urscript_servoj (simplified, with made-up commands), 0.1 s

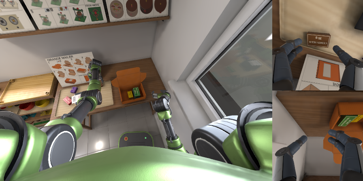R joints -16 -24 134 -47 -71 -74, 465 -198 993, 70 13 -70, -26 96 -8, 55, tips 0 -37 145, 12 35 146, -12 35 147. L joints 9 40 49 -39 -100 -76, 656 379 889, 0 0 -100, -43 90 0, 81, tips 0 50 145, 12 -48 147, -12 -48 147. Torso joints 676. Base. Head -2 60. Camera 100 -2 1665, 50 -2 -87, -3 -100 0
right: servoj([-0.2872, -0.4140, 2.3457, -0.8254, -1.2411, -1.2954])
right: rq_move(144)
right: set_thumb([0.000, -0.037, 0.145])
right: set_index([0.012, 0.035, 0.146])
right: set_middle([-0.012, 0.035, 0.147])
left: servoj([0.1542, 0.6990, 0.8601, -0.6779, -1.7485, -1.3343])
left: rq_move(91)
left: set_thumb([0.000, 0.050, 0.145])
left: set_index([0.012, -0.048, 0.147])
left: set_middle([-0.012, -0.048, 0.147])
set_torso([0.676])
set_base([0.000, 0.000, 0.0000])
set_head([-0.0345, 1.0463])

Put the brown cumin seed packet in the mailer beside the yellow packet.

right: rq_move(145)
right: set_middle([-0.012, 0.036, 0.147])
left: servoj([0.1527, 0.7227, 0.7464, -0.6697, -1.6784, -1.2770])
left: rq_move(67)
left: set_thumb([0.000, 0.056, 0.146])
left: set_index([0.012, -0.054, 0.147])
left: set_middle([-0.012, -0.054, 0.147])
set_base([0.000, 0.000, -0.0003])
set_head([-0.0375, 1.0435])
